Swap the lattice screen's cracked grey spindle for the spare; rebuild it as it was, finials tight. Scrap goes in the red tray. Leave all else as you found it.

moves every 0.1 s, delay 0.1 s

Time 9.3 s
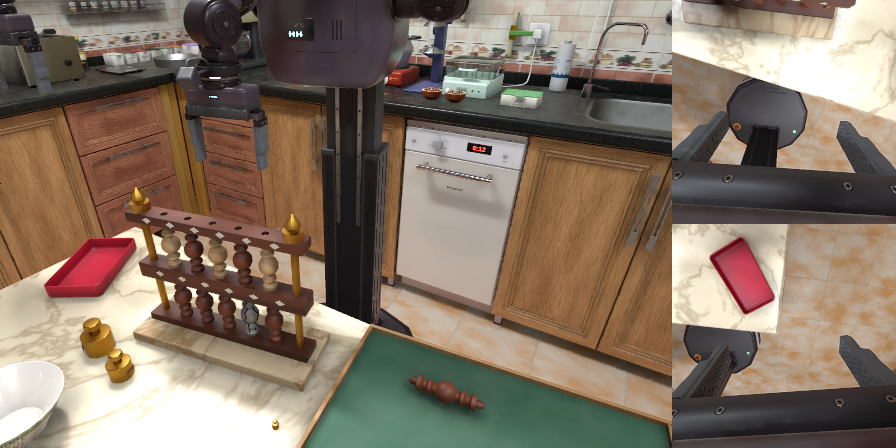C530 R354542454500600500407500537110e388455520 L455565419499600499406499534110e518447420

L515483463499484503500e528507478
L522483459499482502500e533510477
L530484457499480501500e536512477
L537487458500479500500e538514479
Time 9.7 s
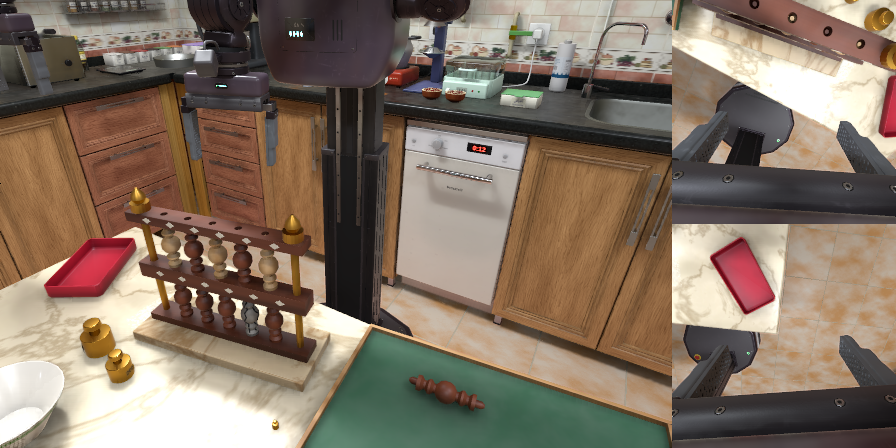C530 R354542454500600500407500537110e388455520 L461558403495600498401496511110e531450410

L541490462501479499500e537516482
L543494468502481498500e534516486
L540497475502483498500e529515489
L534498482501487498500e522512493
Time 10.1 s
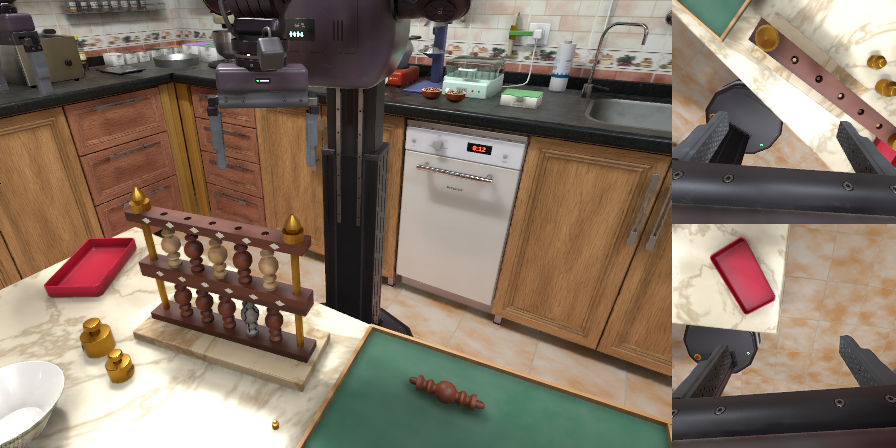C530 R354542454500600500407500537110e388455520 L478554385497600498402497480110e549456402

L525499489501491498500e514509496
L513500495501495499500e505505497
Le499502498
L502499501
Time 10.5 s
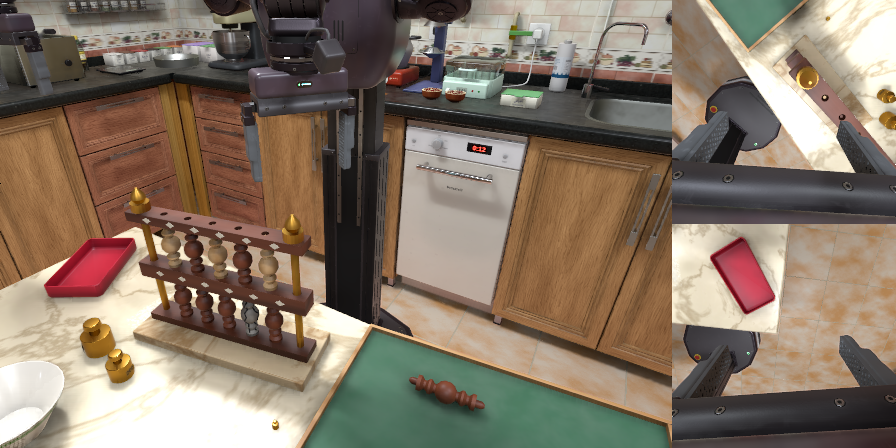C530 R354542454500600500407500537110e388455520 L489554379500600500406500465110e557460399

R502499501
hold
hold
hold
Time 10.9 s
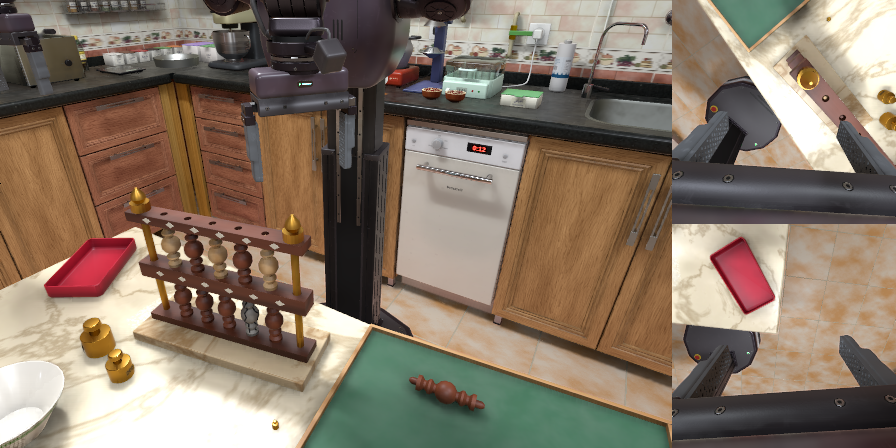C530 R354542454500600500407500537110e388455520 L489554379500600500406500465110e558460400

L502500501
L503499501
hold
hold
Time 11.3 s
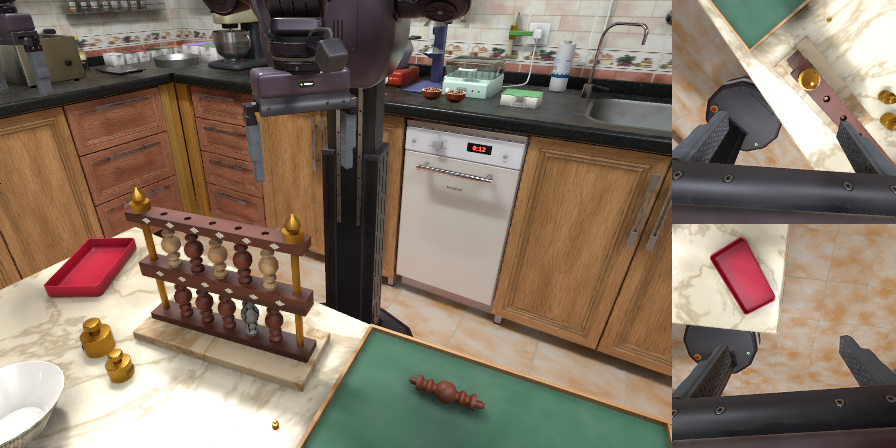C530 R354542454500600500407500537110e388455520 L489554379500600500406500465110e558460400

L501500501
L501500501
R501499501499501500500
R500500502499502499500
R500500504498502498500
R500501505497503498500
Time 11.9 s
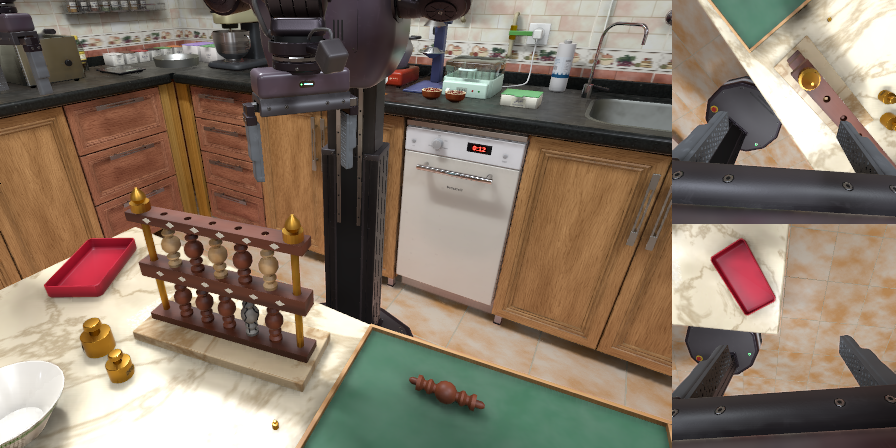C530 R354542454501600499408501539110e387455521 L489554379500600500406500465110e558460400

R500502505496505498500
R500502505496506497500
R500503505495506495500
R501505504495506494500
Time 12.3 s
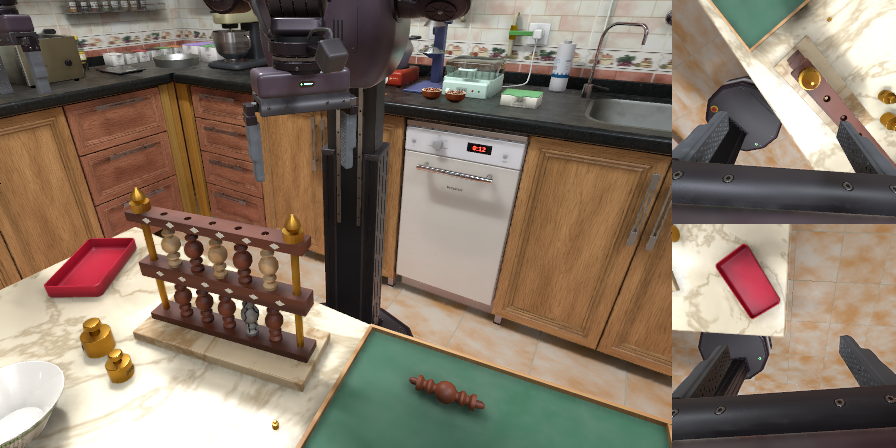C530 R353543456505600494411507545110e386459526 L489554379500600500406500465110e558460400

R503507503494506494500
R504509501493507493500e493523513
R507510499493507492500e492526512
R509511496493506491500e491527508
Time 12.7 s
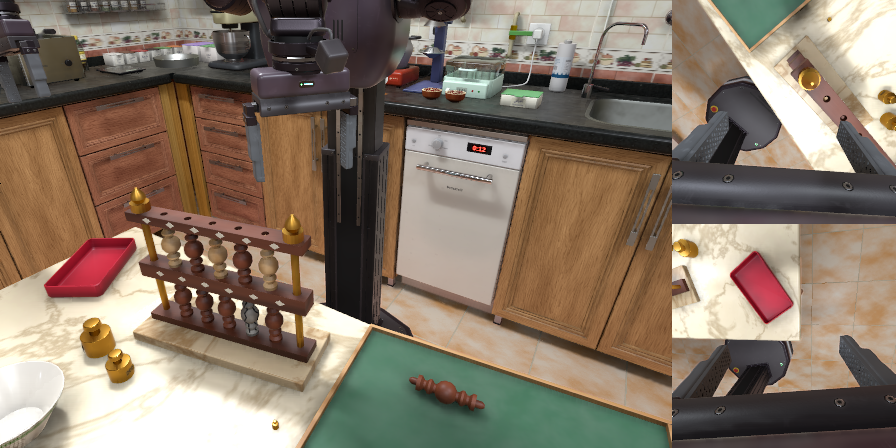C530 R354546456513598483417520552110e384467532 L489554379500600500406500465110e558460400

R512512491493505490500e491528505
R516513487493504490500e491531503
R519512483493504489500e490535499
R522511478493502488500e490534496
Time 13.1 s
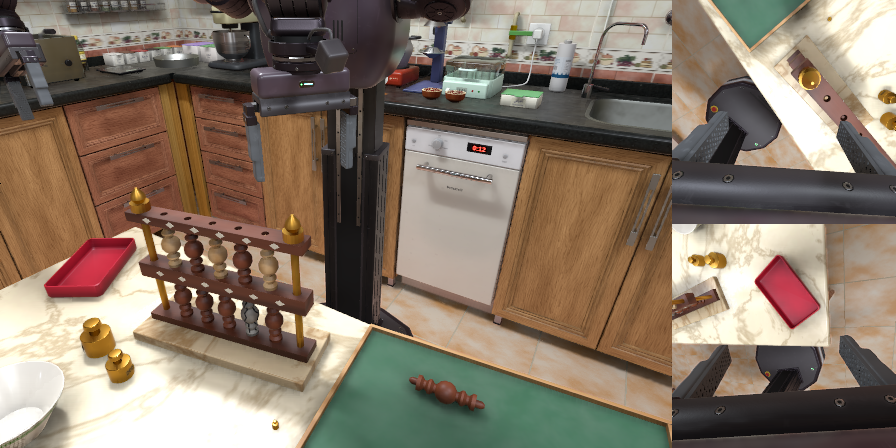C530 R358552452526592471426538555110e381479536 L489554379500600500406500465110e558460400

R527511474493500489500e491533490
R531509471494499489500e490535486
R535505467495497489500
R540503465496496490500
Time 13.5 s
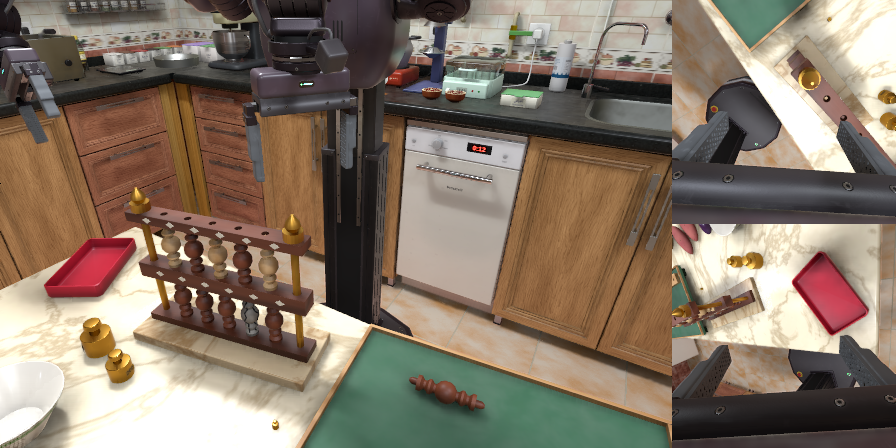C530 R369557440541583461435556551110e377493533 L489554379500600500406500465110e558460400

R545502465497494491500e492526472
R548499465498492492500e494519467
R551496466499491494500e495515463
R554495470500490496500e496510461
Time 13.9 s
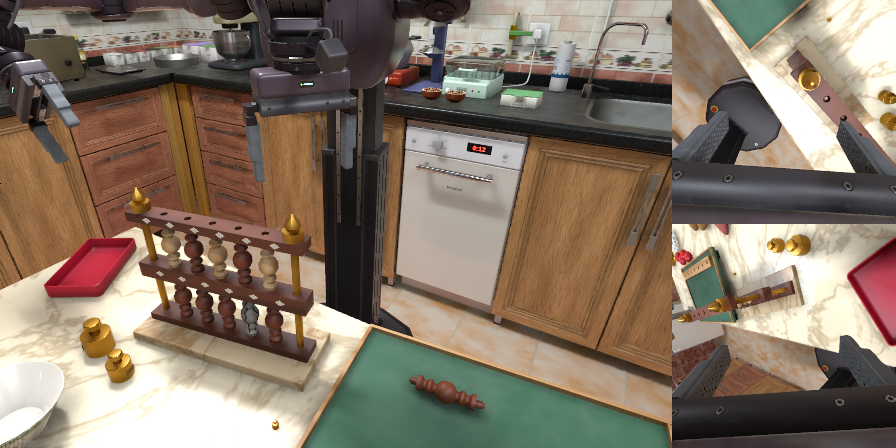C530 R387558424556574462440568542110e373504521 L489554379500600500406500465110e558460400

R555494474501489498500e498503460
R552493478501488500500e499497458
R550493482502488503500e502492458
R546492487502489505500e503486461
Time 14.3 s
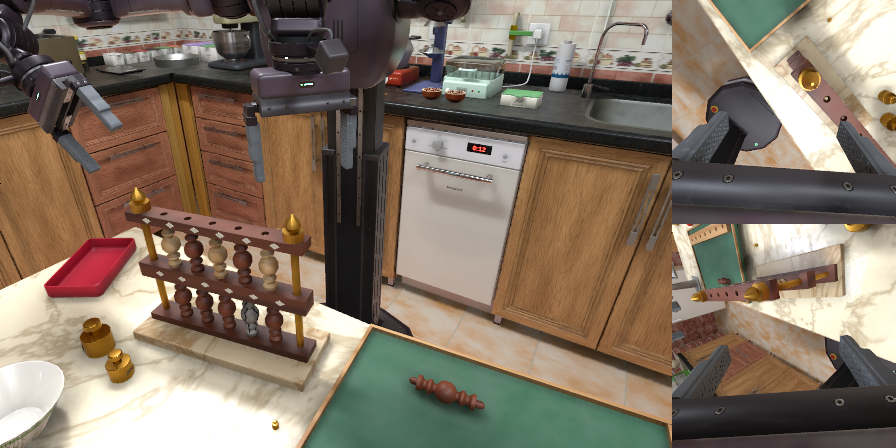C530 R410556411564572474436569533110e372506504 L489554379500600500406500465110e558460400

R541493491503490506500e505483462
R536494494503491508500e507479464
R530495496503491510500e510475465
R523496498502492511500e512471470
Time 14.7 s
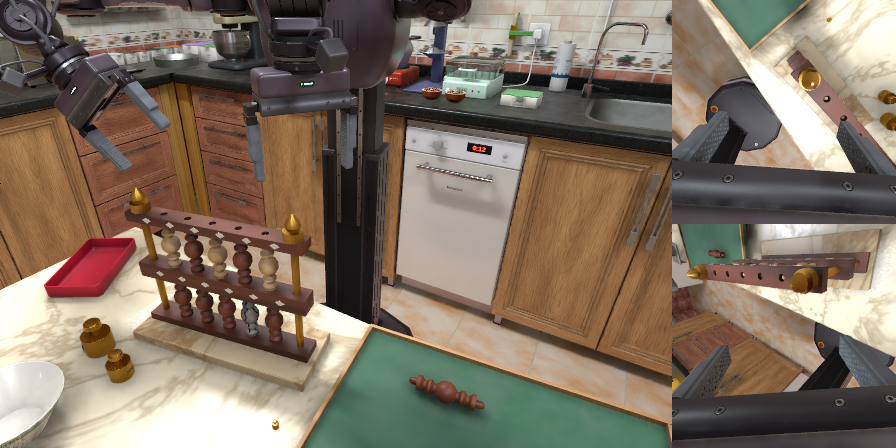C530 R428554405560579487425561525110e374498488 L489554379500600500406500465110e558460400

R517497500502494512500e513469475
R511497502502495513500e515469477
R506497502502496514500e516469479
R501497502502497514500e516470483
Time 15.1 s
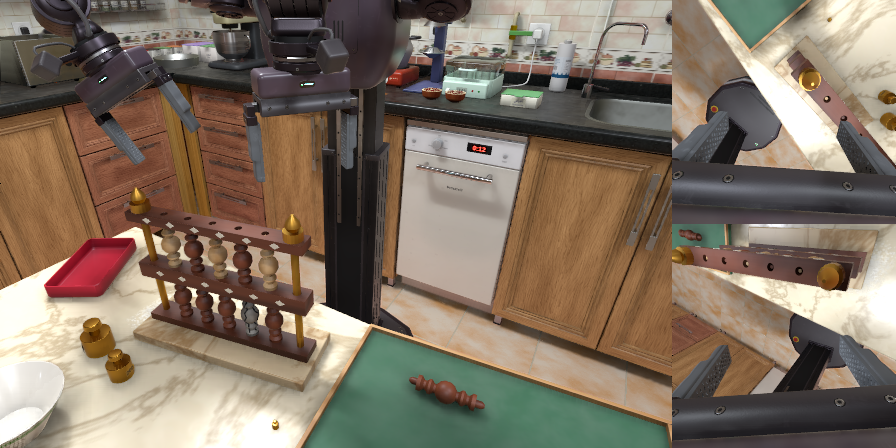C530 R436553404545589497413545518110e378484478 L489554379500600500406500465110e558460400

R496497502501498514500e517470487
R492497502501499513500e517472490
R490496502500500512500e516474493
R489495502500501512500e516476494
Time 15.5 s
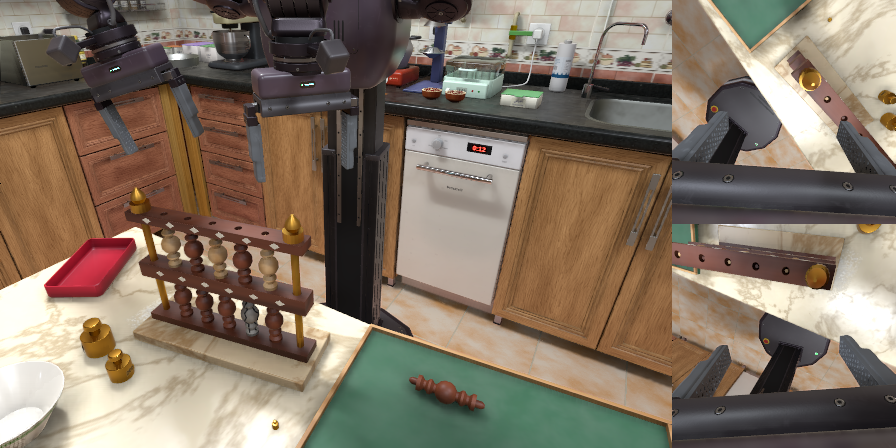C530 R434552405526597500405525517110e385471472 L489554379500600500406500465110e558460400

R489495501500501511500e516479494
R489494501500501509500e514482496
R489494501500501508500e512485497
R491495501499501507500e511488497
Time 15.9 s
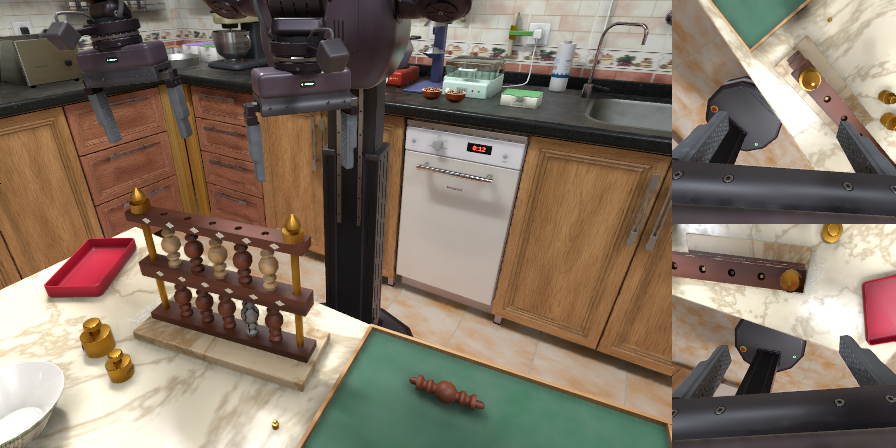C530 R429550405509600501402509518110e391461471 L489554379500600500406500465110e558460400

R493496501499501505500e509491498
R495497502500501504500e506494498
R497498502e504497497
R499499501
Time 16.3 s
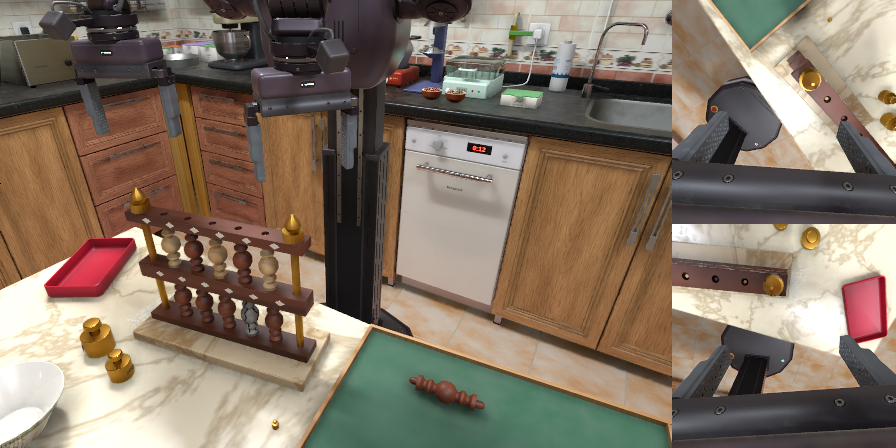C530 R425548405501600500402501520110e395457471 L489554379500600500406500465110e558460400

R500499501
hold
hold
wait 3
R502499502
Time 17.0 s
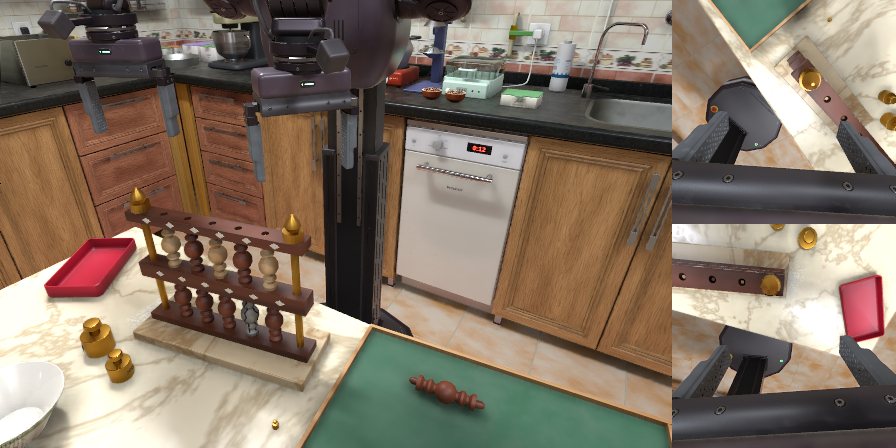C530 R425548405500600500402500520110e395456471 L489554379500600500406500465110e558460400

hold
hold
R504509495500504501460 L498507495499503500460
R507518488500508501460 L496513489499506499460
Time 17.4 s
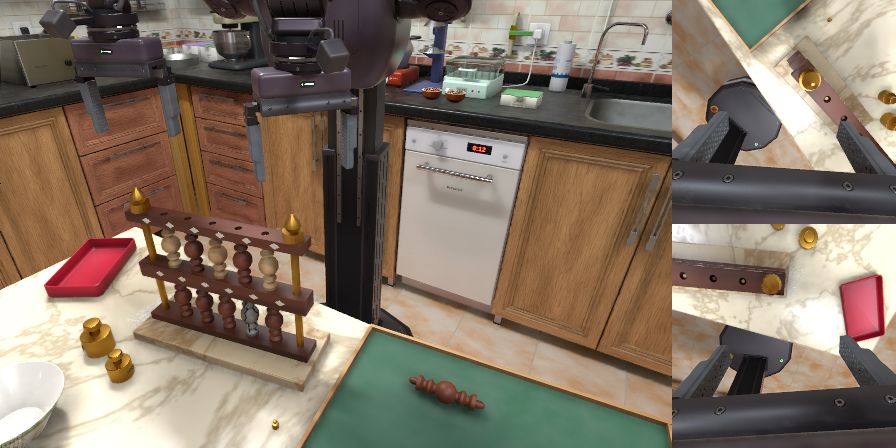C530 R425548405500600500402500520110e395456471 L489554379500600500406500465110e558460400

R509522485500510500460 L497510491500503500460
R508521486499509500460e502520480 L499503497500499500460
R506512493499505500465e499517487 L501499501500498500464
L501498503
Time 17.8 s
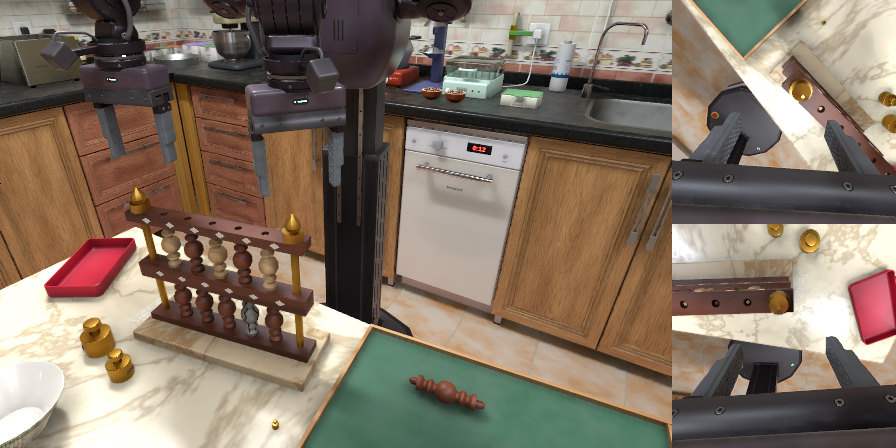C530 R428557399500600500405500533075e396462463 L488558375500600500405500469077e555462398

hold
hold
hold
hold
